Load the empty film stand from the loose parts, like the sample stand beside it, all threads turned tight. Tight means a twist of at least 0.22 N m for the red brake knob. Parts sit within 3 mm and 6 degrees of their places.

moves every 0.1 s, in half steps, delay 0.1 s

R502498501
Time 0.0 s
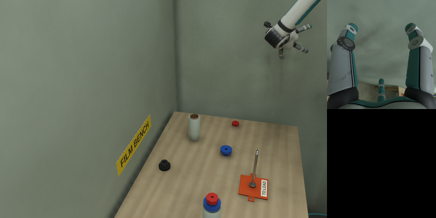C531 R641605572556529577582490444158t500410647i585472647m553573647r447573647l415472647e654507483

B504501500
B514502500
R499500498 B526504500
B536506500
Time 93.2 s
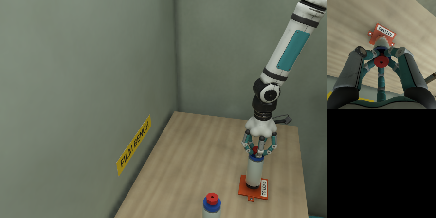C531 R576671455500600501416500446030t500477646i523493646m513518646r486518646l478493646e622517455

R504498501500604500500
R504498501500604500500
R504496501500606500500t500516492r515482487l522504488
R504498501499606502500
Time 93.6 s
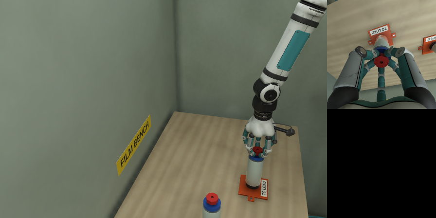C531 R576671455500600501402500520030t500477646i523493646m514518646r486519646l478494646e622517455

R504498501499600502500
R504496501500586500500i478510487m484483487r513480487l523502488
R502498501498572499500
R502498501500568500500i478512487m481484486r511479487l522499488
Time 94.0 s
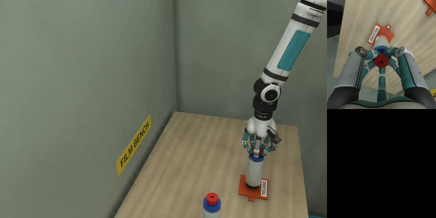C531 R577671455500600501436499577030t500477646i523491647m515517647r489520646l478496646e622517455

R502496501500568500500
R502498501500568500500
R502498501500568500500i479514487m479485486r508478488l523496488
R502496501499568502500
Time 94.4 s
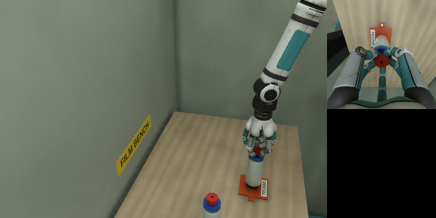C531 R577671455500600501479499598030t500477646i523491647m517516646r490520646l478497646e622517455

R502496501499568502500i479515486m477486486r507478488l523494488
R502496501500570500500
R502496501500564500500i479517486m476488486r505477488l524492488
R502498501500488500500
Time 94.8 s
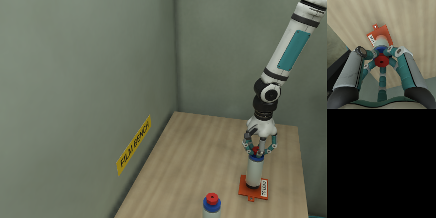C531 R577671455500600501526499597030t500477646i523490647m518515646r491520646l478497646e622517455

Rt501516492i480519486m473489486r502476489l524488488
hold
Rt501516492i480514487r507478488
R504498501500504500500t501516492i480512488m476488486l526492487
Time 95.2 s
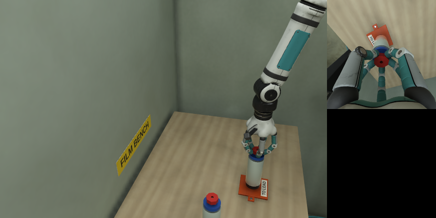C531 R577671455499600501514499599029t500477647i523495646m515517646r488519646l477495646e622517455

R502498501500500500500
hold
hold
Rt501517492i480510488m475488486
